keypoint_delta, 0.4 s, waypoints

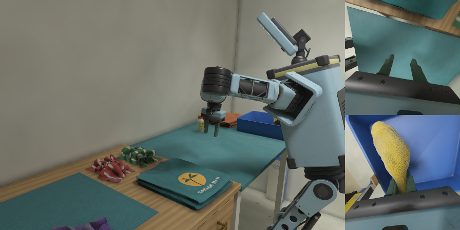R 788 419 1885, 0 100 0, -78 1 63, 17. L 199 398 1275, -5 99 10, -78 -10 61, 46. Base. Camera 1381, 0 24 97, 100 -2 0

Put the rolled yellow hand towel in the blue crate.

R514584492499499503513501492 L500500500 B500500500
